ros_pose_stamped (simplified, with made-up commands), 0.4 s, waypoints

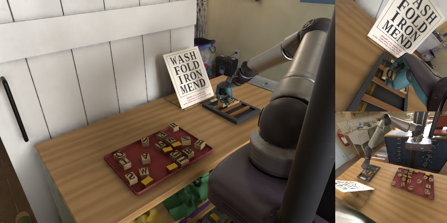R 563 -391 54, 5 -1 -100, 100 -2 5, 18, tips 14 25 124, 15 70 125, 7 45 62, -11 43 56, -22 42 50. Base. Camera -162 501 636, 70 -52 -49, -62 -79 -3
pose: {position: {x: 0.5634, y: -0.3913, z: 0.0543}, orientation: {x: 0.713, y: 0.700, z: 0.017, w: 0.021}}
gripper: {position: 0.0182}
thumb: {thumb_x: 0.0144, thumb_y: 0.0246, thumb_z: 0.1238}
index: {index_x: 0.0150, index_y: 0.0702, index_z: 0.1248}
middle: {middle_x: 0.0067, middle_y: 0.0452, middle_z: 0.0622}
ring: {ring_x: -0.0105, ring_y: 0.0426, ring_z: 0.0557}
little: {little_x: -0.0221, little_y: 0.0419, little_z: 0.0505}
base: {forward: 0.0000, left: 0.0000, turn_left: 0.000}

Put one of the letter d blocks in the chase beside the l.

pose: {position: {x: 0.5609, y: -0.3913, z: 0.0427}, orientation: {x: 0.711, y: 0.701, z: 0.036, w: 0.036}}
gripper: {position: 0.0029}
thumb: {thumb_x: 0.0152, thumb_y: 0.0382, thumb_z: 0.1202}
index: {index_x: 0.0167, index_y: 0.0571, index_z: 0.1218}
middle: {middle_x: 0.0067, middle_y: 0.0444, middle_z: 0.0628}
ring: {ring_x: -0.0108, ring_y: 0.0428, ring_z: 0.0554}
little: {little_x: -0.0216, little_y: 0.0419, little_z: 0.0504}
base: {forward: -0.0001, left: -0.0002, turn_left: 0.000}
